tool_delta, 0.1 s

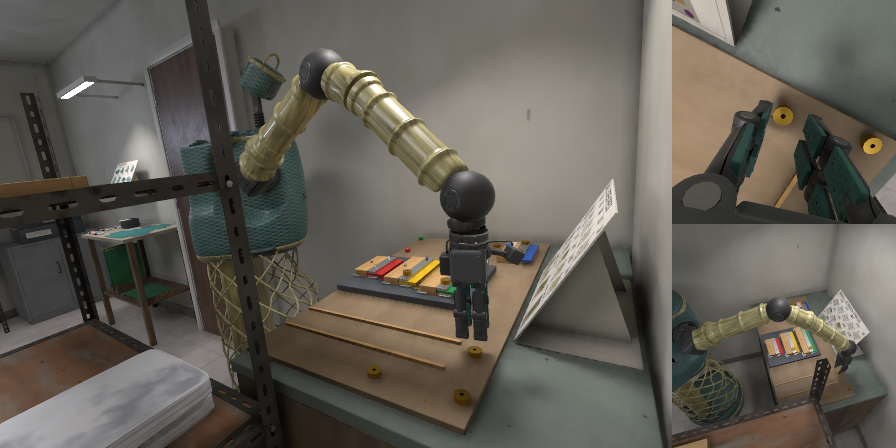R 210 324 581, 0 100 0, -45 0 -89, 36. Camera 404, -2 19 98, 99 12 0

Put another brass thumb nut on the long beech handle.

R499498506500500500500
